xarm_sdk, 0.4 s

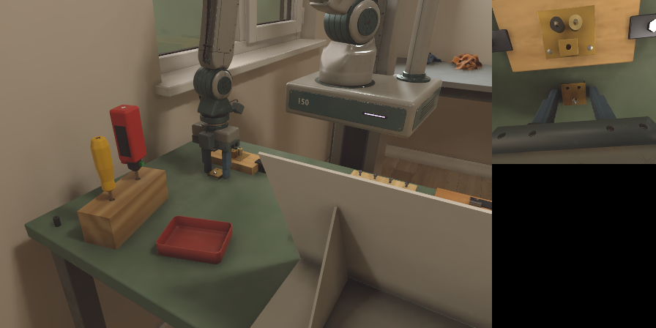R 440 -156 14, 0 0 -100, -8 100 0, 48. Base. Camera 1023 386 426, -71 -55 -45, -61 79 -1
arm.set_servo_cartesian([440.3, -155.7, 13.9, -179.7, 0.0, -175.5])
arm.set_gripper_position(371)
base.move(0.0, 0.0, 0.0)

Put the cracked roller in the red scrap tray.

arm.set_servo_cartesian([439.8, -155.0, 19.8, -179.7, 0.0, -175.5])
arm.set_gripper_position(388)
